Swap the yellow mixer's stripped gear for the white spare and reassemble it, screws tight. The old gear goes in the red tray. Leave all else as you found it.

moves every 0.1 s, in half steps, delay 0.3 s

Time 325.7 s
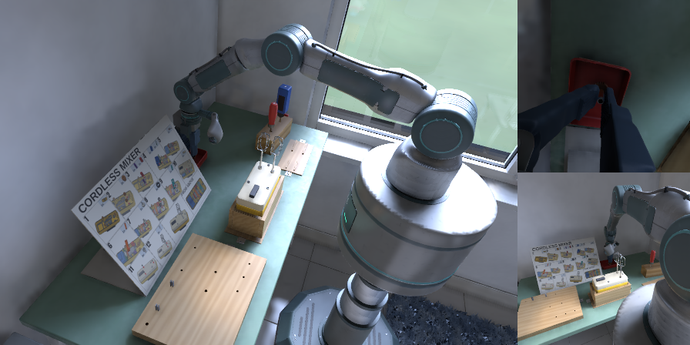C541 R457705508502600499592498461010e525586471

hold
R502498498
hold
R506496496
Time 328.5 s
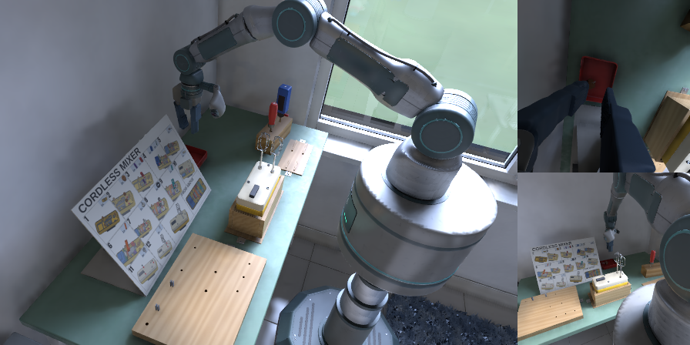C541 R458680508502600499592498461026e529566469

hold
hold
hold
hold
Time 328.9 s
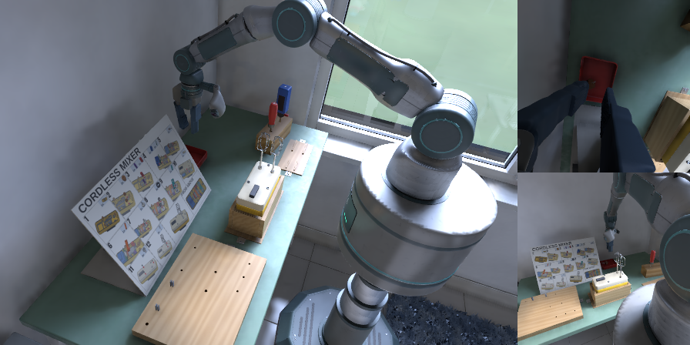C541 R458680508502600499592498461026e529566469

done
